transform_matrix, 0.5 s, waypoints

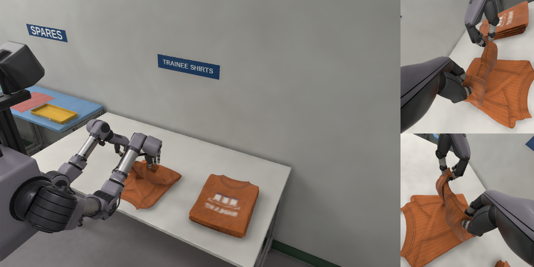R 634 -80 991, 1 2 -100, 75 66 2, 0, tips 16 44 122, 22 60 125, 5 59 125, -11 53 122, -30 54 109. L 634 84 991, 1 -2 -100, -76 65 -2, 0, tips 16 -45 121, 22 -60 125, 5 -58 125, -11 -53 122, -30 -55 109. Base. Camera -263 -807 1900, 76 38 -53, 46 -89 2
right matrix: -0.657 0.754 0.009 0.634 0.754 0.657 0.015 -0.080 0.006 0.016 -1.000 0.991; gripper: 0.000; thumb: 0.016 0.044 0.122; index: 0.022 0.060 0.125; middle: 0.005 0.059 0.125; ring: -0.011 0.053 0.122; little: -0.030 0.054 0.109
left matrix: -0.652 -0.758 0.007 0.634 -0.758 0.652 -0.023 0.084 0.013 -0.020 -1.000 0.991; gripper: 0.000; thumb: 0.016 -0.045 0.121; index: 0.022 -0.060 0.125; middle: 0.005 -0.058 0.125; ring: -0.011 -0.053 0.122; little: -0.030 -0.055 0.109
base: 0.000 0.000 0.000

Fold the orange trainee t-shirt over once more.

right matrix: -0.635 0.749 0.189 0.672 0.773 0.615 0.158 -0.080 0.002 0.246 -0.969 1.021; thumb: 0.019 0.067 0.110; index: 0.021 0.043 0.119; middle: 0.005 0.050 0.121
left matrix: -0.639 -0.745 0.190 0.675 -0.769 0.619 -0.160 0.085 0.002 -0.249 -0.969 1.022; thumb: 0.019 -0.066 0.110; index: 0.021 -0.044 0.119; middle: 0.005 -0.051 0.121
